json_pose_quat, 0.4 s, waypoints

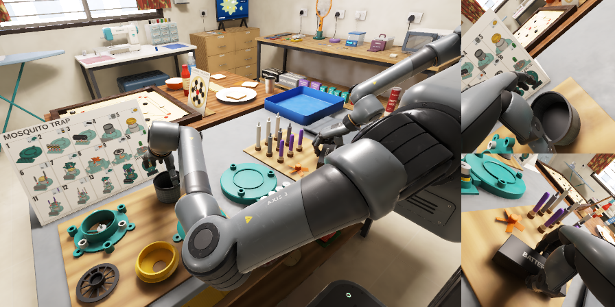R 416 -187 46, 0 1 -100, 89 46 0, 40, tips 17 17 123, 26 74 124, 6 74 124, -13 40 65. L 635 375 98, -1 0 -100, -100 0 1, 96, tips 17 27 115, 31 -119 115, 6 -121 116, -19 -120 113. Base. Camera -22 574 598, 68 -48 -55, -60 -80 -4
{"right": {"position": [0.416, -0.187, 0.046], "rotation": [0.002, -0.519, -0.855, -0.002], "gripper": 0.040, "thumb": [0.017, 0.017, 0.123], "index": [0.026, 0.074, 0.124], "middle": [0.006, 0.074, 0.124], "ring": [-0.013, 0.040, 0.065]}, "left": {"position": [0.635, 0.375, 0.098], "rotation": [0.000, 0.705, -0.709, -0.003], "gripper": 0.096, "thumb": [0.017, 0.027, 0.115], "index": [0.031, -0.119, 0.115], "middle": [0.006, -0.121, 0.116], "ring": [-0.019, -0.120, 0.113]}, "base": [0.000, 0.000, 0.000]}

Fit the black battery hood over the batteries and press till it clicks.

{"right": {"position": [0.416, -0.186, 0.053], "rotation": [-0.002, -0.519, -0.855, 0.000], "gripper": 0.025, "thumb": [0.018, 0.034, 0.120], "index": [0.025, 0.066, 0.123], "middle": [0.006, 0.065, 0.122], "ring": [-0.013, 0.040, 0.061]}, "left": {"rotation": [0.000, 0.707, -0.707, 0.000], "thumb": [0.017, 0.026, 0.115], "index": [0.031, -0.120, 0.115]}, "base": [0.000, 0.000, -0.001]}
